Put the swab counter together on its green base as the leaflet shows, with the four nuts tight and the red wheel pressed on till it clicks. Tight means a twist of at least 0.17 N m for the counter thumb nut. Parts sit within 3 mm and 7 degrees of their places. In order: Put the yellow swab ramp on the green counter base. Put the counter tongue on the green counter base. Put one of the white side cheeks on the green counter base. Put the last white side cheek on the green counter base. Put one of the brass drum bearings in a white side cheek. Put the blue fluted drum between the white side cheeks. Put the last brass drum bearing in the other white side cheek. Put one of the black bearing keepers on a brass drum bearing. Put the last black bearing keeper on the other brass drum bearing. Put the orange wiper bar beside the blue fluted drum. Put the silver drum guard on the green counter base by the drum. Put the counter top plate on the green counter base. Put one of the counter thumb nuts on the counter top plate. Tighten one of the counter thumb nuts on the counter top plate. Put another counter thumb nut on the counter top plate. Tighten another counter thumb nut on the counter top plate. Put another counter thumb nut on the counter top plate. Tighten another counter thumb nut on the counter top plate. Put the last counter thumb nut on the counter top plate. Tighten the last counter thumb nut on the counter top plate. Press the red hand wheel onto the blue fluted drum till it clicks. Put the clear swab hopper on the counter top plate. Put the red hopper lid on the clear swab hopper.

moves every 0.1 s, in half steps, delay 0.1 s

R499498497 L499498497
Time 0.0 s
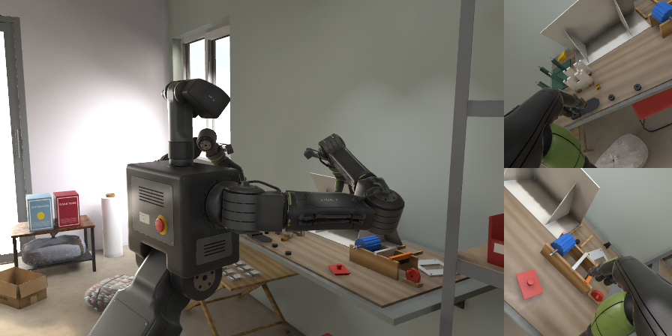C508 R576579574501600500574499568096t515488623i521606624m504606625r487607622l472604602e576560489 L484579636500600500427500432096t515512623i521394624m504394625r487393622l472396602e401567636

R499492497 L499492497
R499478497e499482502 L499478497e502482501
R499460497e500464500 L499460497e502464501
R501448498e500454500 L501448498e504456501
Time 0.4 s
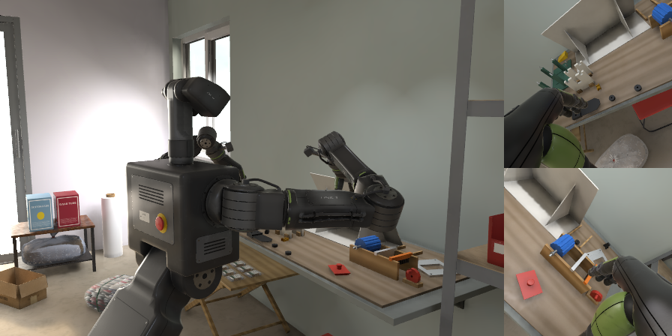C508 R576575574500600500574499568096t515488623i521606624m504606625r487607622l472604602e576559489 L484576636500600500427500432096t515512623i521394624m504394625r487393622l472396602e402566637

R501450498e499454502 L499450497e504456501
R499456497e500458500 L499456497e502458501
R499468497e501468498 L499468497e498466499
Re501482498 Le494478498
